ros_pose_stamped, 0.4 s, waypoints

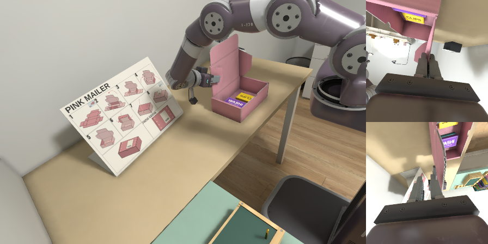R 560 -17 279, -1 48 -88, -100 1 2, 20. L 520 87 155, -8 -90 -42, 100 -7 -4, 8. Base. Camera 16 724 605, 60 -49 -64, -72 -68 -15
right_pose: {position: {x: 0.5603, y: -0.0165, z: 0.2791}, orientation: {x: -0.679, y: 0.692, z: 0.180, w: 0.169}}
right_gripper: {position: 0.0198}
left_pose: {position: {x: 0.5199, y: 0.0874, z: 0.1551}, orientation: {x: 0.609, y: 0.582, z: -0.407, w: 0.353}}
left_gripper: {position: 0.0084}
base: {forward: 0.0000, left: 0.0000, turn_left: 0.000}

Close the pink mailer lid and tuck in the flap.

right_pose: {position: {x: 0.5600, y: -0.0184, z: 0.2791}, orientation: {x: -0.678, y: 0.691, z: 0.181, w: 0.171}}
left_pose: {position: {x: 0.5199, y: 0.0870, z: 0.1551}, orientation: {x: 0.609, y: 0.582, z: -0.407, w: 0.352}}
left_gripper: {position: 0.0000}
base: {forward: 0.0001, left: 0.0001, turn_left: 0.000}
